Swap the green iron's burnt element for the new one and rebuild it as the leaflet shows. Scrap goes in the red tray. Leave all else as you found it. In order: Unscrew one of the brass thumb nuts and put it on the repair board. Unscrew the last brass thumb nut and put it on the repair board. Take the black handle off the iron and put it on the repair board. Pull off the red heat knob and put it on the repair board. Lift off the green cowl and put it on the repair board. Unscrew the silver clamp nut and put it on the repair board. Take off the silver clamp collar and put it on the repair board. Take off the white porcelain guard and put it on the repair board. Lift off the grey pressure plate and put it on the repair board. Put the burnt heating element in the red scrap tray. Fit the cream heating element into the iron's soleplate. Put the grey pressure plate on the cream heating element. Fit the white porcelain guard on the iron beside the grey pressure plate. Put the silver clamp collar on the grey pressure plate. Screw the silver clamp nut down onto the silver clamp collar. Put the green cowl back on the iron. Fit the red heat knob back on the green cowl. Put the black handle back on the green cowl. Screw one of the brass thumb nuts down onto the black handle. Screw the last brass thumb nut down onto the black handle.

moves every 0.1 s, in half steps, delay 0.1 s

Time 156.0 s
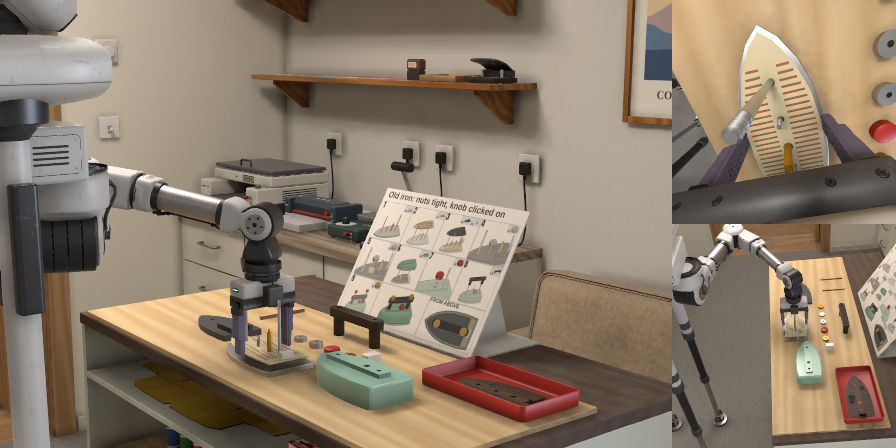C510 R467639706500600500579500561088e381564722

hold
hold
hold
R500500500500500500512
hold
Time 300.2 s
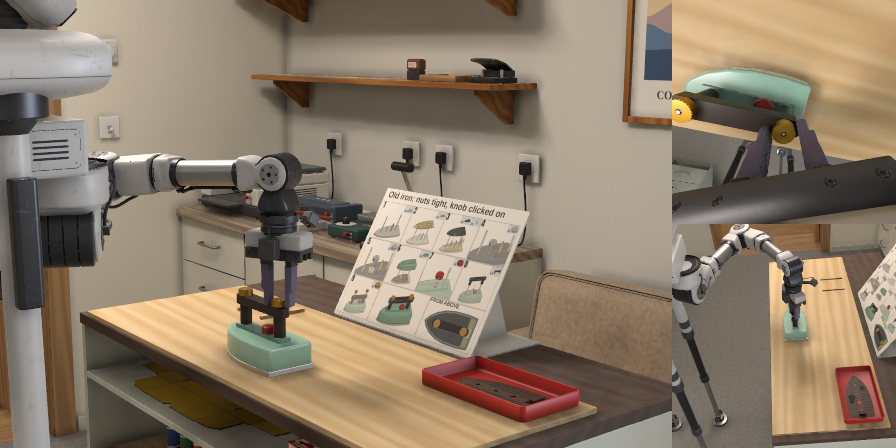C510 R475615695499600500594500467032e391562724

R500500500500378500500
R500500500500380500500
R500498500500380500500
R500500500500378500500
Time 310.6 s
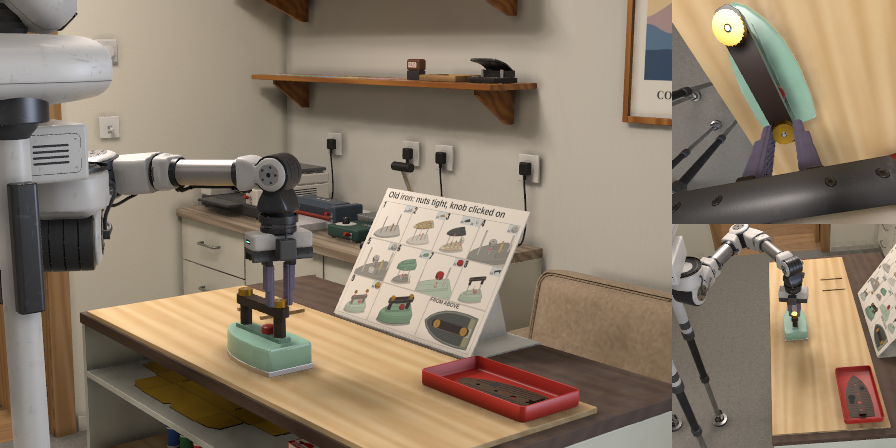C510 R475615696500600501593500536023e391562723

R501500498497540501500
R501500498497536501500
R501500498498536499500
R501500498500534500500
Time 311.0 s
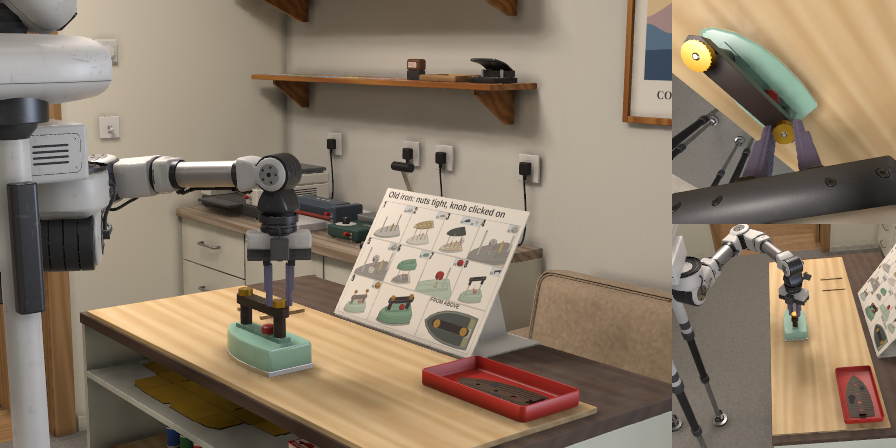C510 R475615696500600500600500508023e391564724

R501500498500526500500
R501500498500518500500
R501500498500514500500
R501500498498514499500
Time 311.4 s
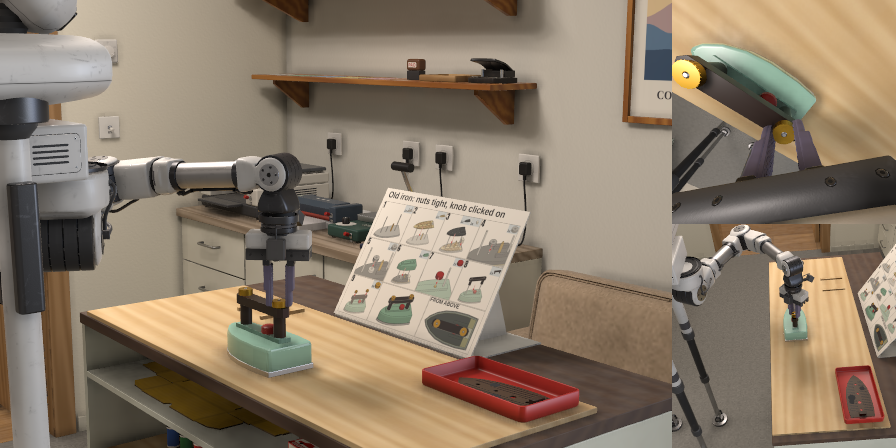C510 R475615696500600500600500492023e391565724

R500500500500498500500
hold
hold
hold
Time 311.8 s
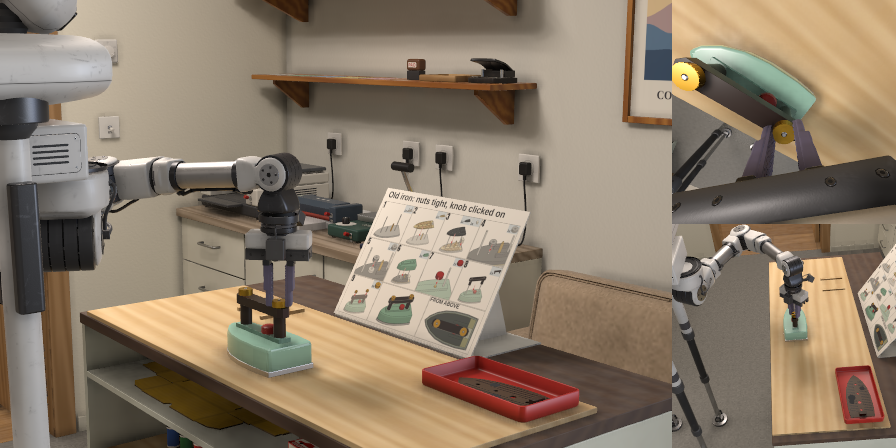C510 R475615696500600500600500491023e391565724

hold
R500500500500498500515
hold
hold
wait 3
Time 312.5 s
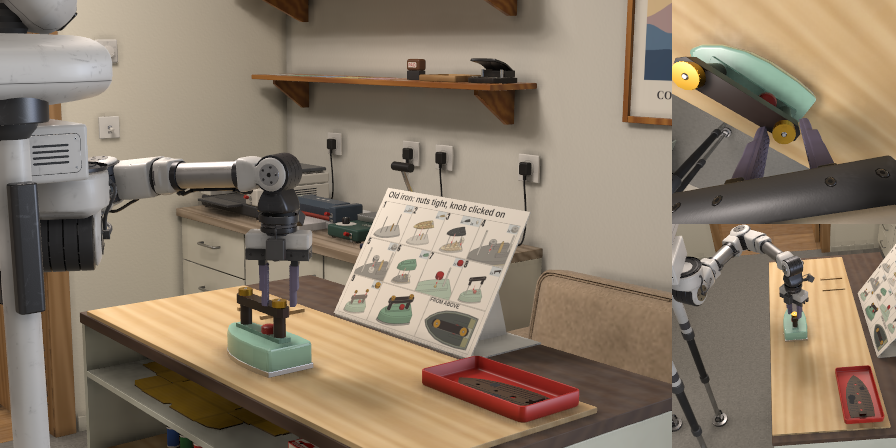C510 R475615696500600500600500491038e391565724

R500496500
R500478500
R498456499500500500540
R493430493500500500540
R484412487500500500540
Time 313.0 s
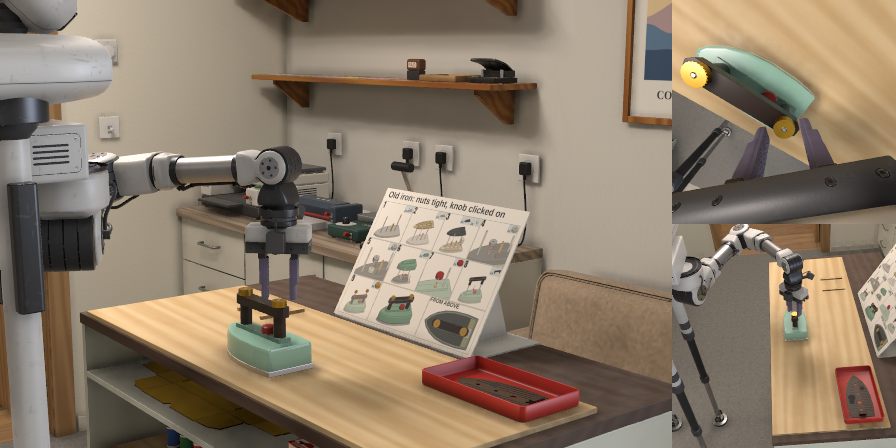C510 R475611696500600500600500491038e391562723

R471410478500500500540e473424482
R461420469500500500540e464424478
R456438466500500500540e464450481
R457458467500500500532e467476488
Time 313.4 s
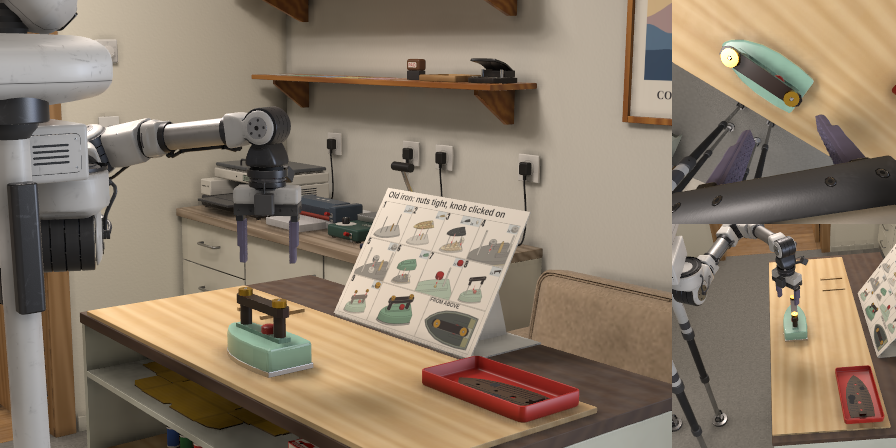C510 R470593691500600501600500491078e387549720

R464480471
R471496478
R483502489
R495502497
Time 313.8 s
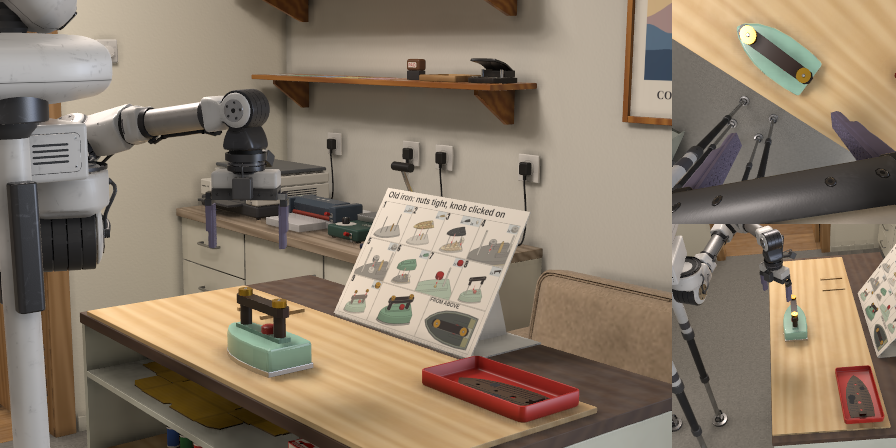C510 R462588685500600501600500491110e381546718

hold
hold
hold
hold
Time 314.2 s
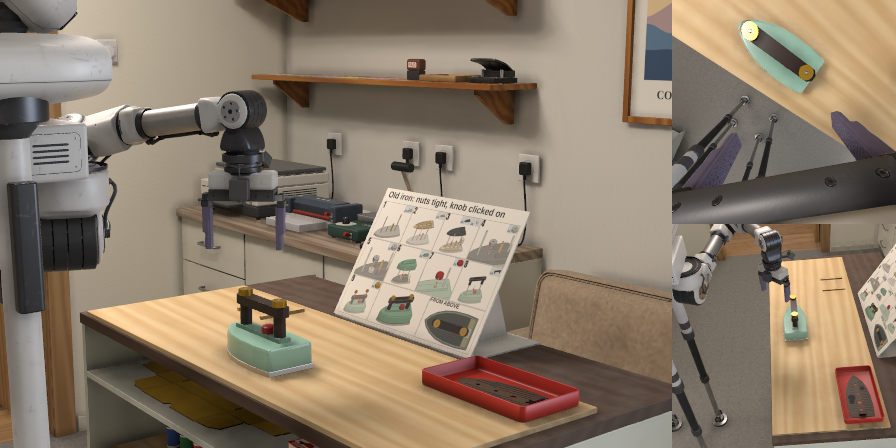C510 R462588685500600501600500491110e380546718

hold
hold
hold
hold
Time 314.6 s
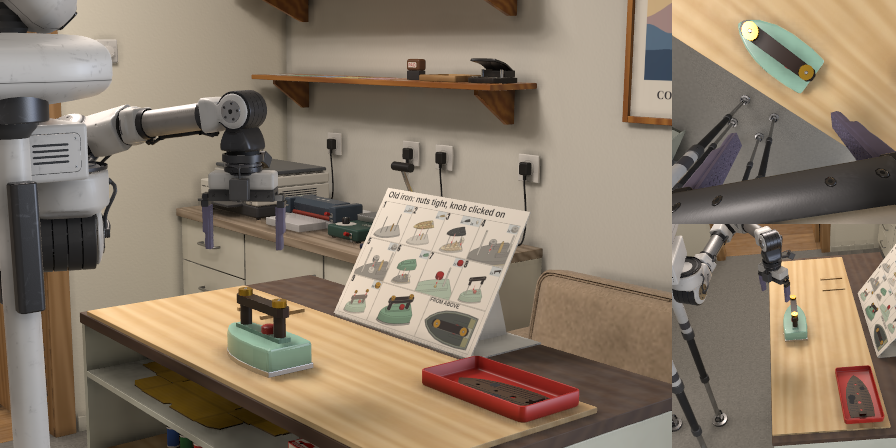C510 R462588685500600501600500491110e380546718

hold
hold
hold
hold
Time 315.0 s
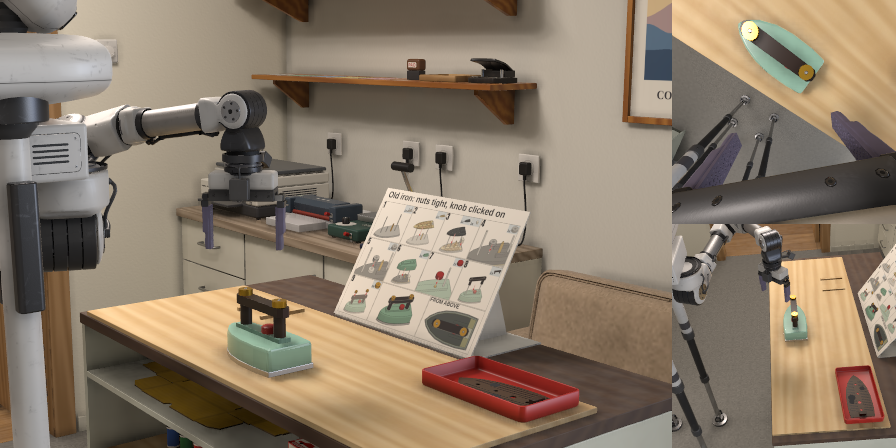C510 R462588685500600501600500491110e380546718

done
